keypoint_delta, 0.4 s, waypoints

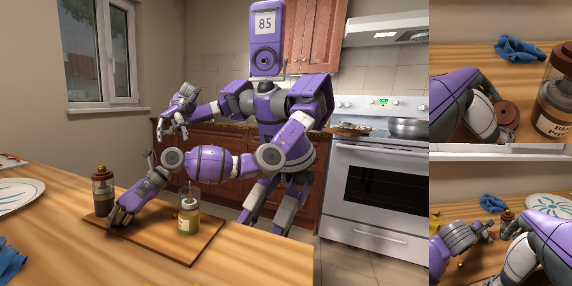R -142 144 718, 24 87 -43, -87 0 -49, 53, tips 15 0 124, 15 93 126, 7 43 74, -10 40 66. L -261 341 532, -52 84 16, 29 0 96, 34, tips 15 -12 124, 15 -78 125, 6 -44 72, -10 -40 64. Base. Camera 368, 1 21 98, 100 -3 0

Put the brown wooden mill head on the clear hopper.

R501500500503500502495500498t500499500i500500500m500500500r500500500 L501494500494498486502498515t501484498i501515498m500500496r500500497 B500500500
